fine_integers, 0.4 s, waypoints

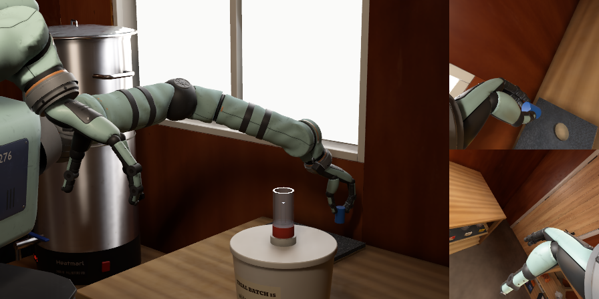R 415 -137 386, 0 0 -100, 100 0 0, 81, tips 13 -10 103, 18 89 104, 3 90 105. L 503 700 109, 0 1 -100, -70 -72 -1, 16, tips 13 -25 104, 18 -54 105, 3 -54 105. Base. Camera 889 -842 638, -39 89 -24, 92 40 -2
41465,-13732,38565,-22195,-22213,52,8060,1259,-1032,10331,1784,8897,10429,338,8961,10529,50304,69953,10921,-29037,11816,-22,1621,1267,-2506,10441,1799,-5353,10544,313,-5422,10505,0,0,0

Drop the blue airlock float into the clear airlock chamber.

41486,-13749,38556,-22195,-22213,18,8060,1258,-1031,10331,1785,8896,10429,337,8961,10529,50072,61600,16584,-29096,11862,-28,149,1366,-3556,10141,1778,-4682,10364,366,-5088,10380,-4,-1,3
